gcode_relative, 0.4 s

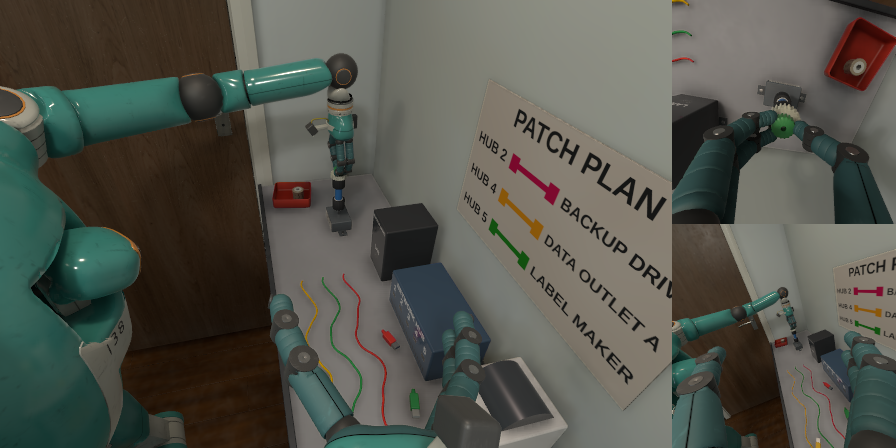R 404 -260 1166, 32 94 -7, 91 -33 -25, 126, tips 0 -75 146, 12 74 147, -12 74 147. L 620 356 938, 0 3 -100, 0 100 3, 15, tips 0 18 145, 12 -15 146, -12 -14 147. Base. Camera 309 -419 1411, 29 73 -62, 93 -36 0

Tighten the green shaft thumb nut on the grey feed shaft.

T2 G91 G1 X0.1 Y0.3 Z-0.1 A-0.4 B0.6 C-32.0 S0.0
T2 M100 (thumb) 0.0 -8.1 -6.3
T2 M100 (index) 0.0 9.0 -5.2
T2 M100 (middle) 0.0 4.3 -2.4
